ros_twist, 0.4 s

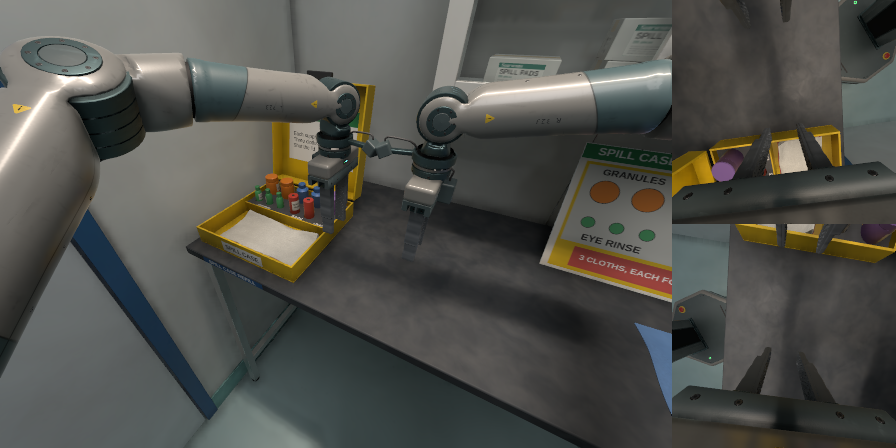R 559 -177 112, 0 1 -100, 86 -51 0, 47. L 653 -19 112, 0 1 -100, -86 51 0, 47. Base. Head -2 36. Camera 143 -4 478, 81 -3 -59, -4 -100 0

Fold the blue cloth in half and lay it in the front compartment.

right_twist: {linear: {x: -0.043, y: -0.080, z: -0.015}, angular: {x: -0.01, y: -0.01, z: 0.00}}
right_gripper: {position: 0.047}
left_twist: {linear: {x: -0.046, y: -0.078, z: -0.015}, angular: {x: 0.01, y: 0.00, z: 0.02}}
left_gripper: {position: 0.047}
cmd_vel: {linear: {x: 0.000, y: 0.000}, angular: {z: 0.000}}
head: {pan: 0.00, tilt: 0.00}
